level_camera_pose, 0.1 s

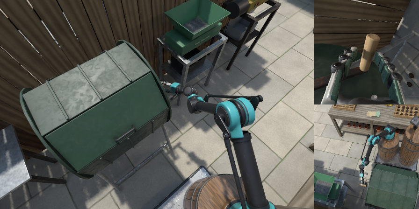R 13 998 704, -73 45 52, 28 88 -37, 49. Camera 1693, -2 88 48, 100 2 0
R503750426427545552528588463049

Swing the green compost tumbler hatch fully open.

R510743418427545551529588463049
